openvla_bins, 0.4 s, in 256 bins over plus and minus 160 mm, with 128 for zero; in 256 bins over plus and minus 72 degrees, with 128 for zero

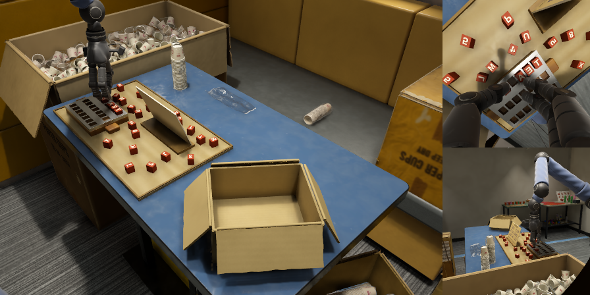R -395 -190 1289, 0 87 50, -4 50 -87, 24, tips 0 -24 177, 15 22 178, -15 22 178. Base. Camera 1492, 0 -78 -62

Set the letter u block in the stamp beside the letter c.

159 132 123 114 82 99 39 128 128 128 128 128 128 128 128 128 128 128 128
